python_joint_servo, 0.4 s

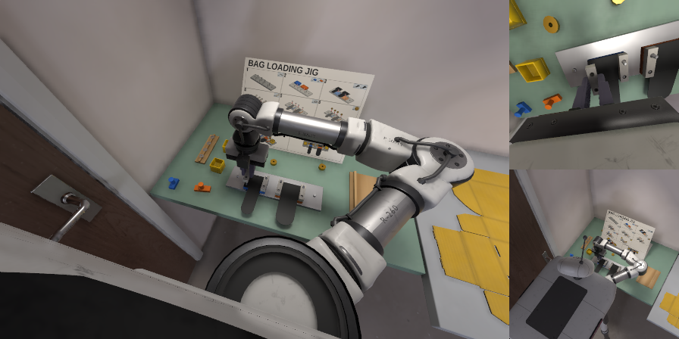R joints 44 94 -85 132 -83 91 -91, 568 136 891, -1 1 -100, -2 -100 -1, 15. Torso joints 594. Base. Camera 241 20 1376, 57 16 -81, 27 -96 0
arm.servo_j([0.771, 1.643, -1.480, 2.304, -1.451, 1.581, -1.589])
arm.gripper.move(0.015)
torso.move(0.594)
base.move(0.000, 0.000, 0.000)

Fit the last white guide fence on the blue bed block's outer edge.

arm.servo_j([0.773, 1.636, -1.496, 2.309, -1.466, 1.572, -1.587])
arm.gripper.move(0.000)
